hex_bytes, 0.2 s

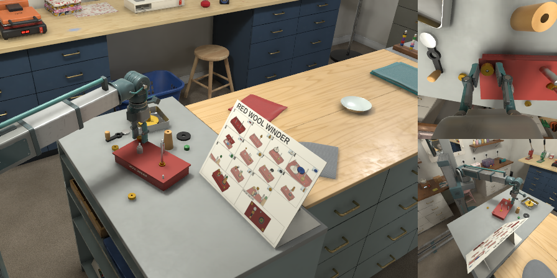R -228 923 1371, 0 100 0, 81 0 -59, 34. Base. Camera 986, 2 56 83, 100 -4 0

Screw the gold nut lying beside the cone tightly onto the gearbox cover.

800800800817806289A4D800800800
